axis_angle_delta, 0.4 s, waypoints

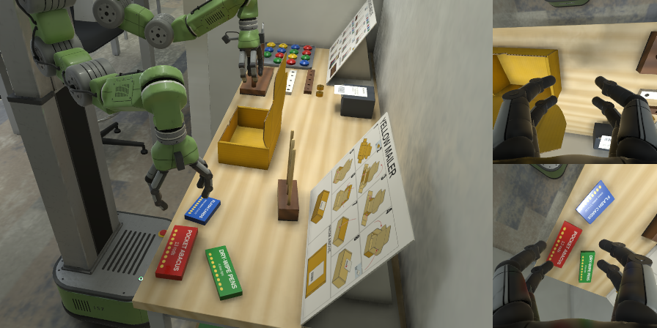R 470 -443 990, 6 5 -100, 84 53 7, 79, tips 19 -51 147, 18 45 146, -18 45 147, -18 -45 147. L 511 184 1006, 14 -15 -98, 5 99 -14, 59, tips 19 38 147, 18 -37 147, -18 -37 147, -18 37 147. Base. Camera 737 -1128 1583, -15 80 -58, 98 19 2

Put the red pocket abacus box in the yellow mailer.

right position: -0.4 -7.9 -2.0; rotation: -0.07 0.13 -0.99 25.3; gripper: 5.1; thumb: 0.0 1.1 0.0; index: 0.0 -1.3 -0.2; middle: 0.0 -1.3 -0.2; ring: 0.0 1.3 -0.2
left position: 0.0 0.0 0.0; gripper: 5.9; index: 0.0 0.0 0.0; middle: 0.0 0.0 0.0; ring: 0.0 0.0 0.0
base: 0.0 0.0 0.0
